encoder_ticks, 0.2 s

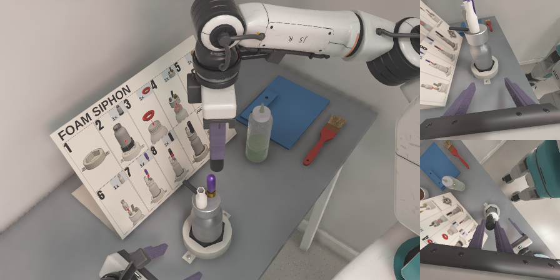R joints 122 -3 -89 58 -61 106 -170, 443 47 320, -1 0 -100, -82 57 0, 25. L joints 17 63 -19 119 -81 68 -45, 403 178 63, 16 -71 -69, -98 -22 0, 86. Torso joints 378. Base. Camera 77 333 909, 51 -37 -78, -60 -80 -1
3440,2017,1037,2713,1352,3254,116,25,2240,2767,1830,3404,1125,2817,1534,86,378,0,0,2048

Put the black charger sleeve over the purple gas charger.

3434,1994,1037,2691,1346,3246,102,1,2241,2767,1831,3405,1126,2818,1536,86,377,0,0,2048
